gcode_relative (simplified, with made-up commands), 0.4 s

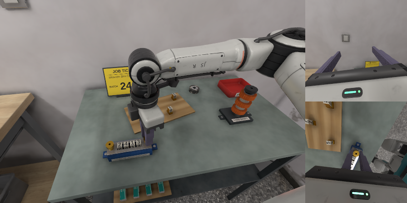R 393 -98 69, 0 0 -100, -100 -6 0, 25. L 480 262 462, 94 -32 -7, -30 -93 22, 128. Base. Head -20 41. Camera 149 -29 455, 70 -26 -66, -34 -94 0

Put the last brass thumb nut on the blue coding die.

T1 G91 G1 X0.0 Y0.0 Z0.0 A0.1 B0.0 C-0.8 S39.9
